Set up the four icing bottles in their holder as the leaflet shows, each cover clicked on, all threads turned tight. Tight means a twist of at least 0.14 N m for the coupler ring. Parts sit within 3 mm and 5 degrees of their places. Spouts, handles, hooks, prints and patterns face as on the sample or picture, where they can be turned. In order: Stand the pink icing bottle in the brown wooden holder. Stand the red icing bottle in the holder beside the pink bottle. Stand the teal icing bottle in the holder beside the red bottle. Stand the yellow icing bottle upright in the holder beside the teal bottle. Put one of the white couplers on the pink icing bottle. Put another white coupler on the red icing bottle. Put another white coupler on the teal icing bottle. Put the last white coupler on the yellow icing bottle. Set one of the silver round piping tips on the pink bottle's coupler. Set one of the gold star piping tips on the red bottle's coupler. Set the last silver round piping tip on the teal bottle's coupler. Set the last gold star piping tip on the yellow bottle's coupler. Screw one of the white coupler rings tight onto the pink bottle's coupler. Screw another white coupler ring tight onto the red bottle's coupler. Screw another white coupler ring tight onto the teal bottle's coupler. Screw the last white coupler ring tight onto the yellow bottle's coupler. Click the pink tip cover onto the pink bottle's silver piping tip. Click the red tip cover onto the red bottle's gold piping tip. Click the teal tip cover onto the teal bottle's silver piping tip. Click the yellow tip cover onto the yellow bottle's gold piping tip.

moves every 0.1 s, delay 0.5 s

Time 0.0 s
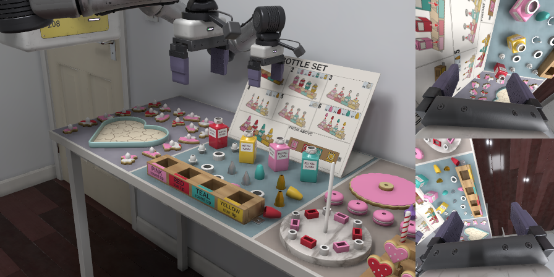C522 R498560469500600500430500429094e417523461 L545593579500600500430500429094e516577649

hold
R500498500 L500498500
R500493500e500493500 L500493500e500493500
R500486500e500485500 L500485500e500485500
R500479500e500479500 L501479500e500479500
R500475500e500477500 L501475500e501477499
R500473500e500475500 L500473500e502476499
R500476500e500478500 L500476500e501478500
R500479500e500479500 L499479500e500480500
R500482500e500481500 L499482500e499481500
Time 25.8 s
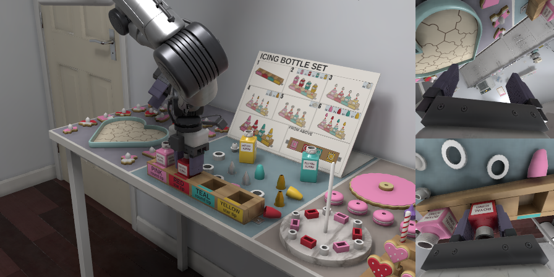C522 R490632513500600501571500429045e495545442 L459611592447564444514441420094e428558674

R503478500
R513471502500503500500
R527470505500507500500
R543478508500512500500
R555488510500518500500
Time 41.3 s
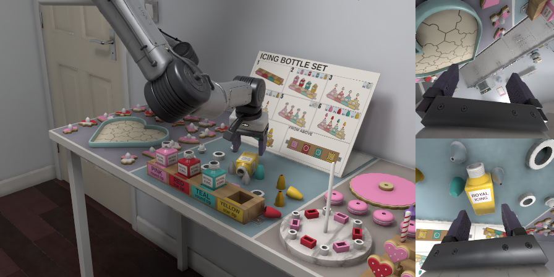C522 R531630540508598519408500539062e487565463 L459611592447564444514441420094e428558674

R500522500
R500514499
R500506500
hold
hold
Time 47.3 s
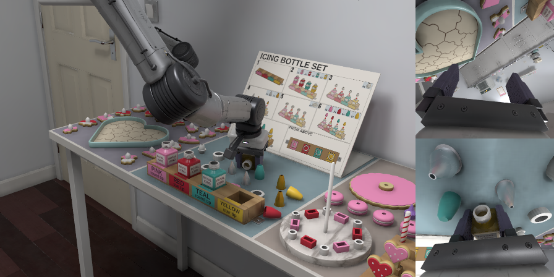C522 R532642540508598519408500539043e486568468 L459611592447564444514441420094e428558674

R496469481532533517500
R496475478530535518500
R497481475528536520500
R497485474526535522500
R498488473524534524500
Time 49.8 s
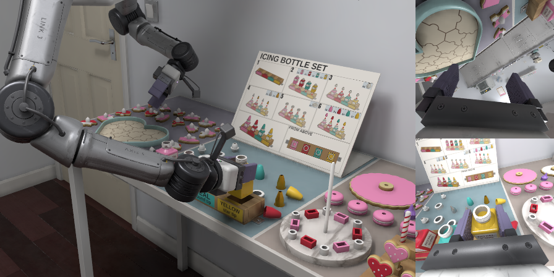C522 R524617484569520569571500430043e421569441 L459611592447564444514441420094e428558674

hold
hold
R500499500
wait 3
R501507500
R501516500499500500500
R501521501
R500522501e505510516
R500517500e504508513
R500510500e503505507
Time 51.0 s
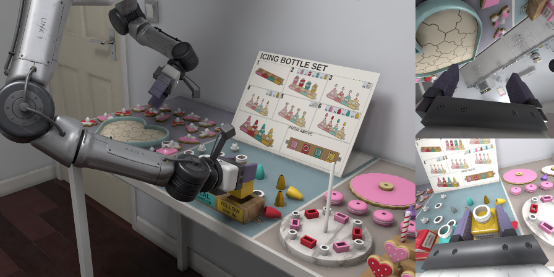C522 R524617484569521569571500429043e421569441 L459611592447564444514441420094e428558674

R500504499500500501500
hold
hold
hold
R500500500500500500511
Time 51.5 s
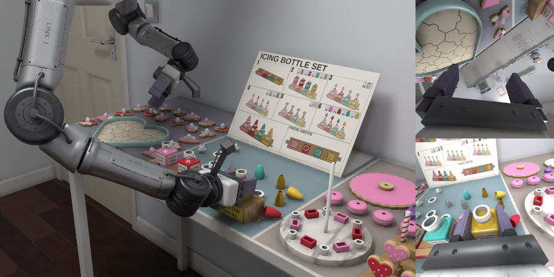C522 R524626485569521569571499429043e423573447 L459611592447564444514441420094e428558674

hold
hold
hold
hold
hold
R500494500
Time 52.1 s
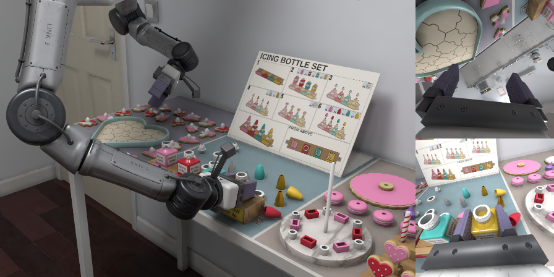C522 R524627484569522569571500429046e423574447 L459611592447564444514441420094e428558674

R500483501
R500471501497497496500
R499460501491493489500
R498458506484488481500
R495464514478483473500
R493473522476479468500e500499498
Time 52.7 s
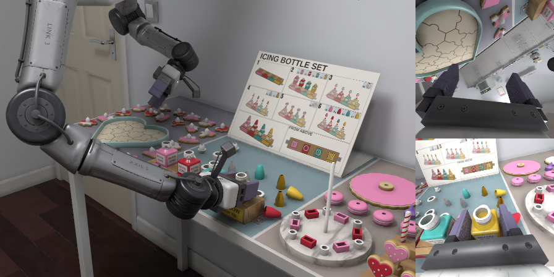C522 R524626484569522569571500429054e423573447 L459611592447564444514441420094e428558674

R492482527475478467500e502503504
R491490530476478466500e505505506
R490496531476478465500
R490500530477478465500
R491502528478478465500
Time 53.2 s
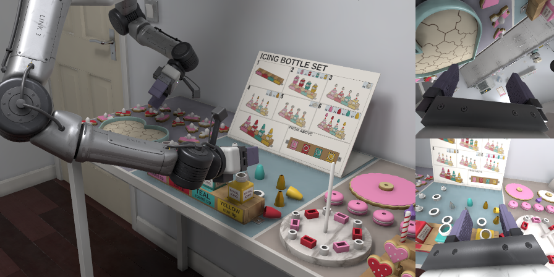C522 R523606489560520577577459451054e421567437 L459611592447564444514441420094e428558674

R491504527479478465500
R491506527479477464500
R491508526480476464500
R491509525481475464500
R491509524481474464500
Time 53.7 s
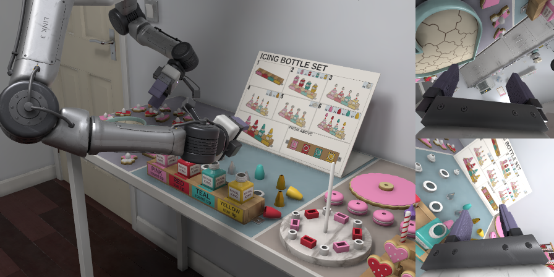C522 R518603504540525588540409508054e424570440 L459611592447564444514441420094e428558674

R492509524482473464500
R492511523483472465500
R492512523484471466500
R492512523485469466500
R492513523485468467500
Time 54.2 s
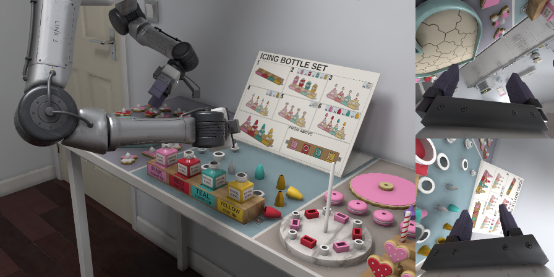C522 R513607519521538590465417544054e432572443 L459611592447564444514441420094e428558674

R492514523485467468500e522504510
R492514523485466469500
R492514523485465471500
R493515522485464472500
R493515523485463474500
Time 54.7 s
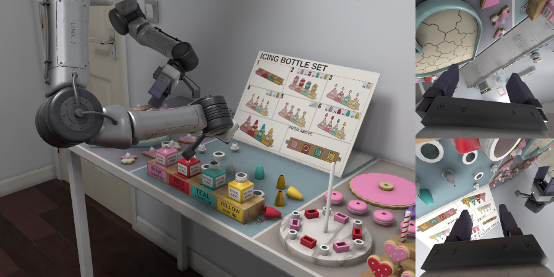C522 R508613531504557582407473524054e443573445 L459611592447564444514441420094e428558674

R493516523484463476500
R492516524482462478500
R492516525481462480500
R492517527480462482500e533501541
R492519529477462485500e532500550
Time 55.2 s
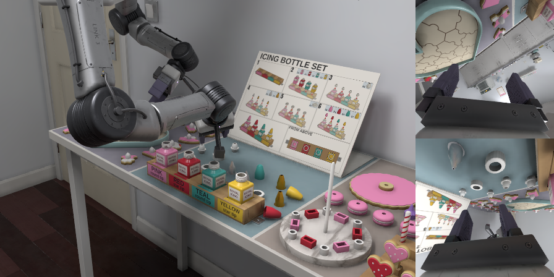C522 R504621543494578562412525461054e458574453 L459611592447564444514441420094e428558674

R492518529478467489500
R494514525481474493500
R495509516486483496500
R497505508492491498500
R499502503
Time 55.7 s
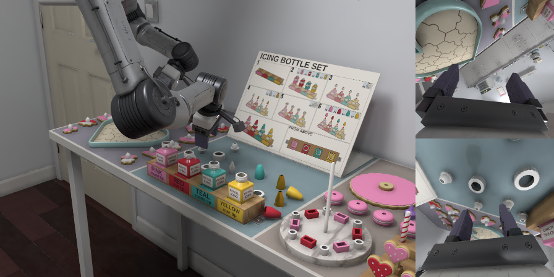C522 R500630557495596527472524407054e475575472 L459611592447564444514441420094e428558674

hold
hold
hold
hold
hold
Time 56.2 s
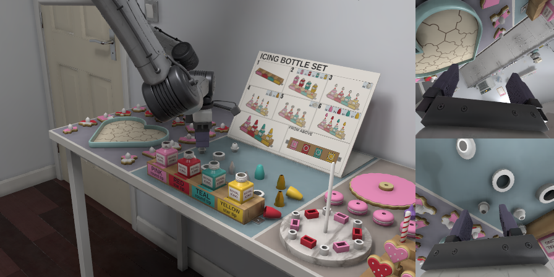C522 R497636566501600499509499400054e483573488 L459611592447564444514441420094e428558674

R500506500500500501484
R500511500
R500512501
R500509501
R500505500
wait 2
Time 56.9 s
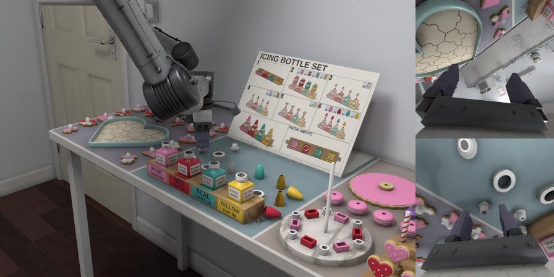C522 R498638566500600500509500400054e482574489 L459611592447564444514441420094e428558674

hold
hold
hold
R500500500500499500474
hold
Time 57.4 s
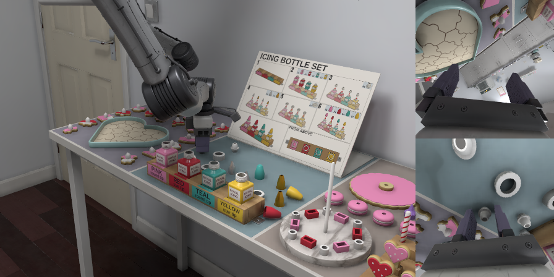C522 R498641567500600500509500400038e482574489 L459611592447564444514441420094e428558674

hold
hold
hold
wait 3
R500494500
R500484500
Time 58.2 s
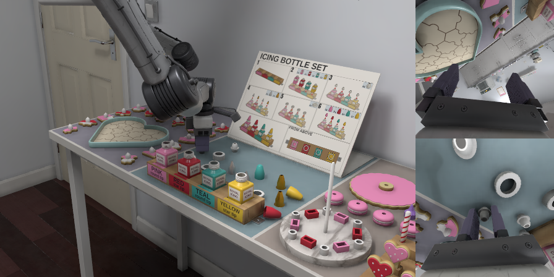C522 R498641567500600500510500400022e482574489 L459611592447564444514441420094e428558674

R499471497e503498491
R496458493e504497485
R490454483
R484457472e508490467
R477468461e507488459
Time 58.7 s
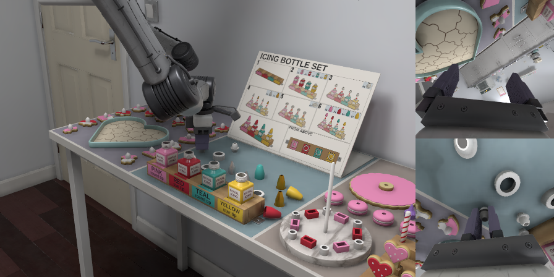C522 R497638567500600500510500400016e483573488 L459611592447564444514441420094e428558674

R473479455
R470489451
R469496450
R472500454
R478501464
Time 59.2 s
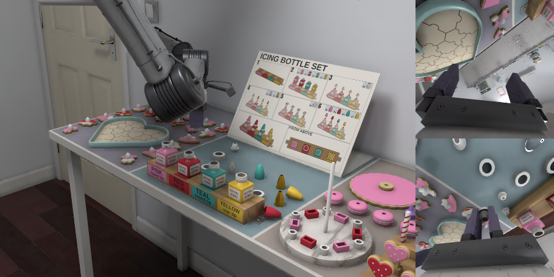C522 R492618558500600500510500400016e485571478 L459611592447564444514441420094e428558674

R486501477
R493501488
hold
hold
R500500500
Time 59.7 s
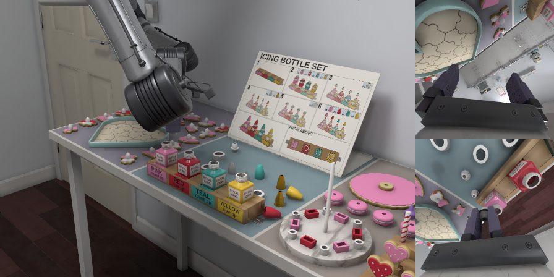C522 R477613532500600500510500400016e478565450 L459611592447564444514441420094e428558674

hold
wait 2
R500501500
R500504499
R500506499
R500506500500501500500
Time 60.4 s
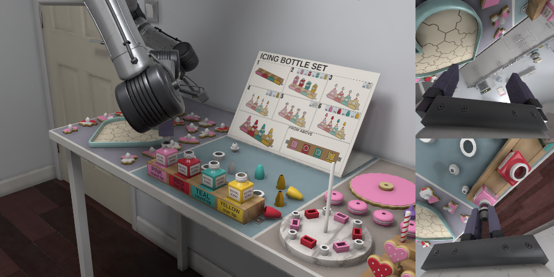C522 R475614528500600500510500400016e476564447 L459611592447564444514441420094e428558674

R500505500
R500505500
R500506500
R500506500
R500504500
R500502500
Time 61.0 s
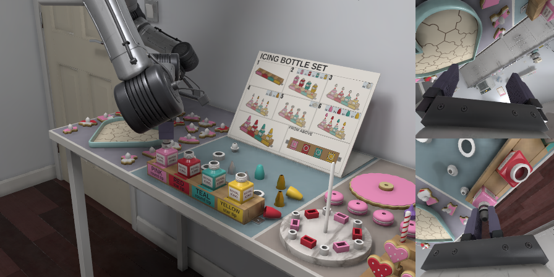C522 R475616528500600500509500400016e475564447 L459611592447564444514441420094e428558674

hold
hold
R500500500500500500522
hold
hold
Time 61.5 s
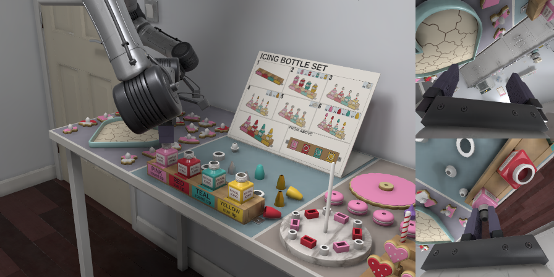C522 R475619528500600500509500400016e475565447 L459611592447564444514441420094e428558674

hold
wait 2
R500498500
R500489500500498500500e500499499
R501478503500494500500
R504470517500487500500
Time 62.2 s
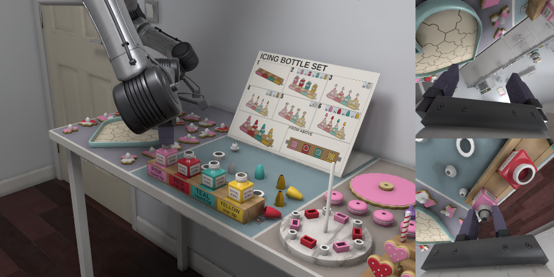C522 R475619528500600500509500400038e475565447 L459611592447564444514441420094e428558674

R508472531500479500500
R510498537500472500500
R508529532500468500500
R505549522500468500500e511503525
R503555511501471500500e504504516
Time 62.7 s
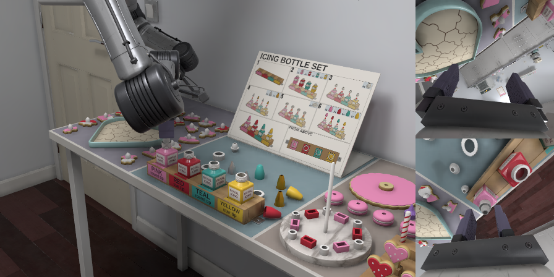C522 R475611531500600500518500402038e479564449 L459611592447564444514441420094e428558674

R500549503501478500500e500504510
R500538500500485500500e499503508
R500522500500492500500
R500509500
R500502499
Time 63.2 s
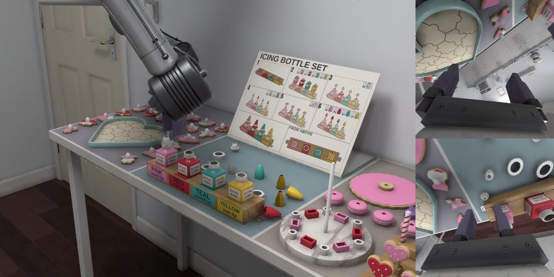C522 R479625545500600500567500426038e489565465 L459611592447564444514441420094e428558674

hold
hold
hold
hold
R500506501
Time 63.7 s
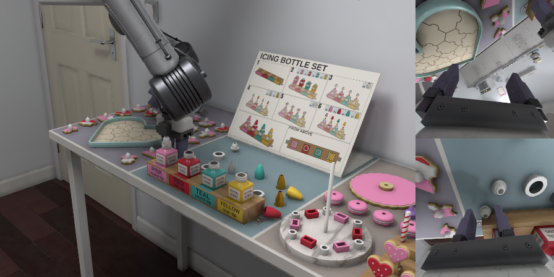C522 R479636545500600500577500436038e489566467 L459611592447564444514441420094e428558674

R500512501
R499512500
R500509499
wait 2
R500500500
hold
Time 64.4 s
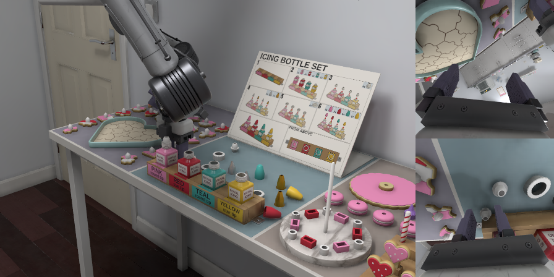C522 R479638545500600500577500436038e488566468 L459611592447564444514441420094e428558674

R500500500500500500474
hold
hold
hold
hold
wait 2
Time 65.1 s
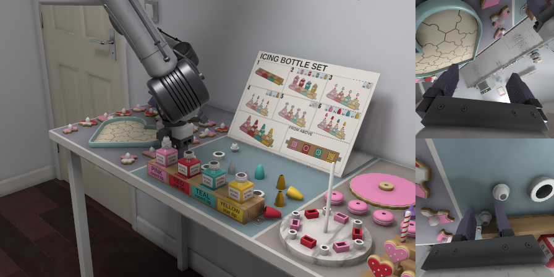C522 R479641545500600500577500436038e487567469 L459611592447564444514441420094e428558674

hold
R500498500
R503489499
R508476498
R520463496
R530455492e520479485
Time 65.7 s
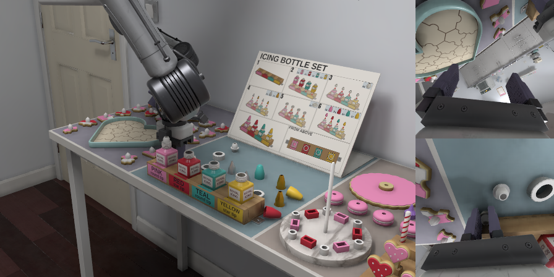C522 R479641545500600500577500436016e487567469 L459611592447564444514441420094e428558674

R533452483
R528457471
R516470456
R504486445
R494498447
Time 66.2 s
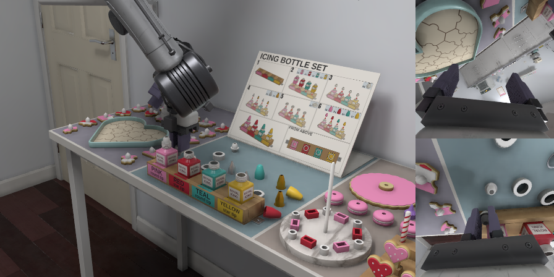C522 R485628544500600500577500436016e492563466 L459611592447564444514441420094e428558674

R492503459
R494503478
R497502491
R499501498
hold
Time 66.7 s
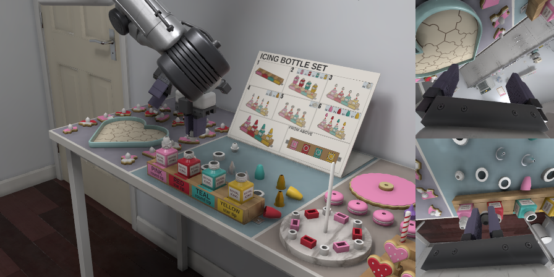C522 R494612523500600500577500436016e496548446 L459611592447564444514441420094e428558674

hold
hold
hold
R500501500
R501503500
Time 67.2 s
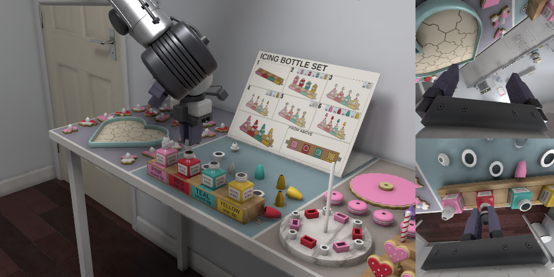C522 R492614514500600500577500436016e490544436 L459611592447564444514441420094e428558674

R501505501
R500506501
R499506500
R500506500
R500506500
R500506500
R500504500
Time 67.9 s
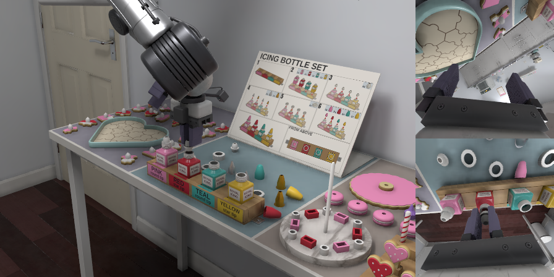C522 R492615515500600500577500436016e490545437 L459611592447564444514441420094e428558674

R500502500
hold
hold
hold
R500500500500500500522
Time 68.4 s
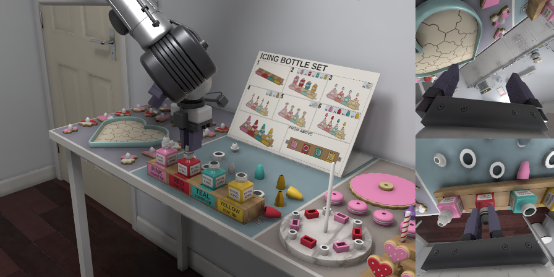C522 R492618515500600500577500436016e490546437 L459611592447564444514441420094e428558674

hold
hold
hold
hold
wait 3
R500494500
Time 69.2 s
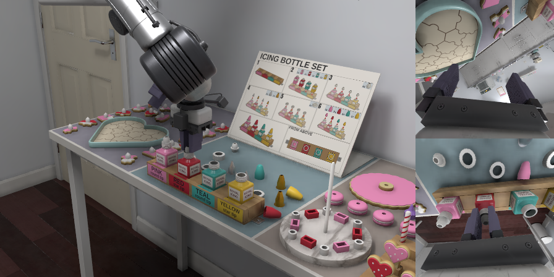C522 R492619515500600500577500436020e490546437 L459611592447564444514441420094e428558674

R500484501500501500500
R501481511500503500500
R500487527500506500500e508512520
R500504540500508500500
R499525544500510500500
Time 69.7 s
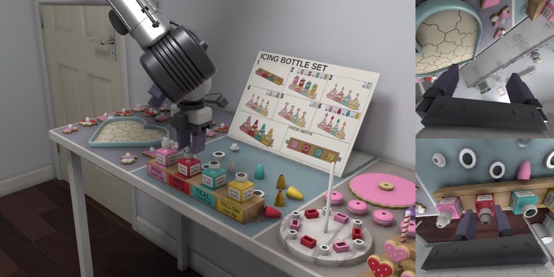C522 R492618515500600500577500436038e490546437 L459611592447564444514441420094e428558674

R500537543500511500500
R499541541500510500500
R499538536500508500500
R500531528500506500500
R500521518501504499500
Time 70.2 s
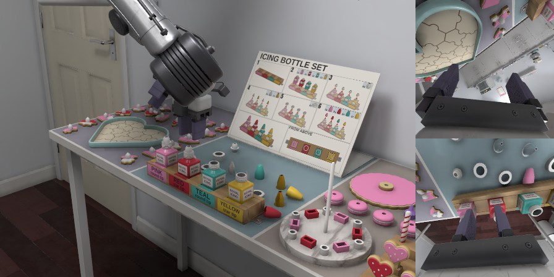C522 R492615527500600500570500429038e493550445 L459611592447564444514441420094e428558674

R500511509
hold
R501500500500500500500
R500500500
hold
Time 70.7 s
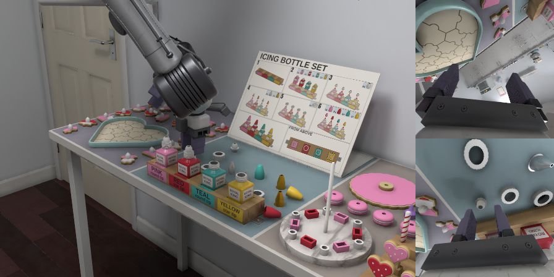C522 R492634546499600499558500419038e491564466 L459611592447564444514441420094e428558674

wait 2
R500505500
R499511499
R499512500
R499509500
R500505500
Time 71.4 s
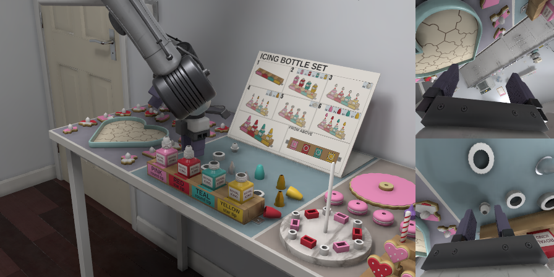C522 R492636547500600500558500418038e490565469 L459611592447564444514441420094e428558674

hold
hold
hold
R500500500500500500474
hold
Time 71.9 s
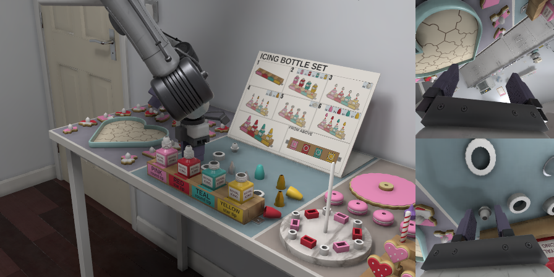C522 R491641547500600500558500418038e489566470 L459611592447564444514441420094e428558674

hold
hold
hold
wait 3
R500493500e499500498
R501481500e502497495
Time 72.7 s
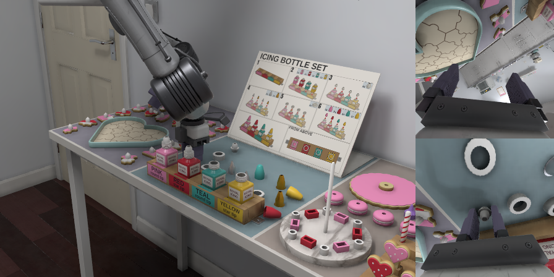C522 R491641547500600500558500418022e489566470 L459611592447564444514441420094e428558674

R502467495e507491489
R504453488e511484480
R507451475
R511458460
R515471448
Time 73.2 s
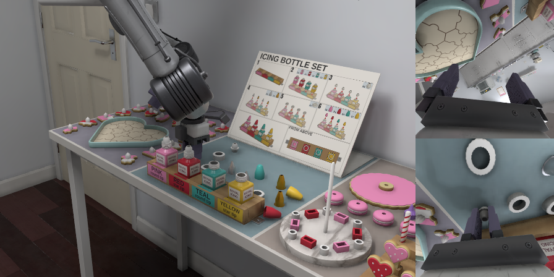C522 R491637547500600500558500418016e489566469 L459611592447564444514441420094e428558674

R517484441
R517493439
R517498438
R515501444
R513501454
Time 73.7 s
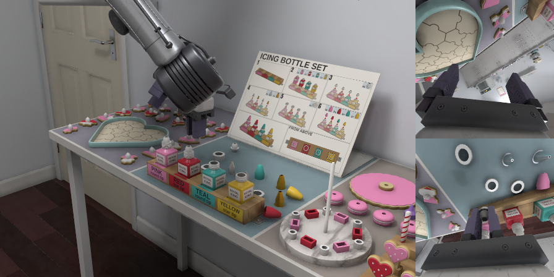C522 R495616534500600500558500418016e493557456 L459611592447564444514441420094e428558674

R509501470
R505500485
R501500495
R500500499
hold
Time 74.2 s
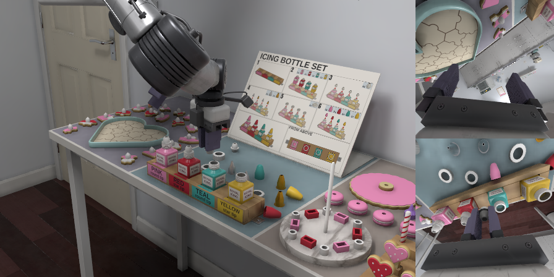C522 R504614501500600500558500418016e485539427 L459611592447564444514441420094e428558674

hold
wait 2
R500501500
R500504500
R501505500
R500506500
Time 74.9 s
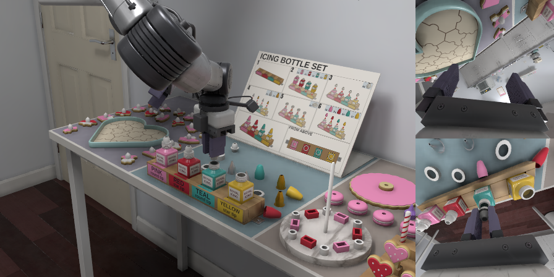C522 R506614497500600500558500418016e484537424 L459611592447564444514441420094e428558674

R500506500
R500506500
R500505501
R500506501
R500505500
hold
